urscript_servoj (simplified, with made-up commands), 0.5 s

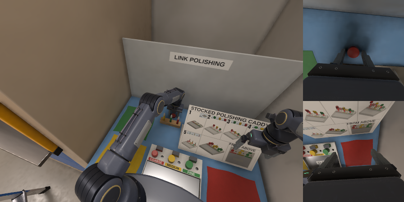R joints -18 10 -31 110 -17 58 -4, 384 -316 252, 0 0 -100, 0 -100 0, 110. L joints -14 84 -8 39 -13 63 19, 652 50 18, 0 0 -100, 0 -100 0, 52. Torso joints 592. Base. Camera 50 25 786, 65 22 -73, 32 -95 0
right: servoj([-0.3132, 0.1743, -0.5400, 1.9228, -0.2944, 1.0050, -0.0665])
right: rq_move(0)
left: servoj([-0.2368, 1.4593, -0.1430, 0.6751, -0.2237, 1.0935, 0.3231])
left: rq_move(135)
set_torso([0.592])
set_base([0.000, 0.000, 0.0000])

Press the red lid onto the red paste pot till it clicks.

left: servoj([-0.2301, 1.4655, -0.1394, 0.6723, -0.2215, 1.0848, 0.3178])
left: rq_move(227)
